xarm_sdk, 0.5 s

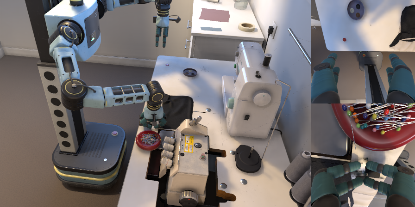R 459 -308 -2, -3 17 -99, -98 -19 0, 9, tips 19 -12 109, 19 13 109, -19 8 107, -19 -8 108. L 441 138 218, 0 0 -100, 0 -100 0, 112, tips 19 66 131, 19 -66 131, -19 -66 131, -19 66 131. Camera 571 -1220 839, -9 79 -61, 99 13 3
right.set_servo_cartesian([459.1, -307.8, -2.5, 180.0, 9.8, -79.0])
right.set_gripper_position(66)
right.move_thumb(18.6, -11.8, 109.0)
right.move_index(18.6, 13.0, 109.4)
right.move_middle(-18.6, 7.9, 107.4)
right.move_ring(-18.6, -8.4, 107.6)
left.set_servo_cartesian([441.2, 138.1, 217.8, -179.9, 0.1, 0.0])
left.set_gripper_position(850)
left.move_thumb(18.6, 66.1, 131.0)
left.move_index(18.6, -66.1, 131.0)
left.move_middle(-18.6, -66.1, 131.0)
left.move_ring(-18.6, 66.1, 131.0)

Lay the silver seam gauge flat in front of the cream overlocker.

right.set_servo_cartesian([452.6, -307.3, 26.9, 180.0, 10.0, -79.0])
right.set_gripper_position(0)
right.move_thumb(18.6, -9.5, 107.9)
right.move_index(18.6, 8.9, 107.1)
right.move_middle(-18.6, 8.9, 107.4)
right.move_ring(-18.6, -8.3, 107.4)
left.set_servo_cartesian([441.1, 138.2, 218.0, -179.9, 0.1, 0.0])
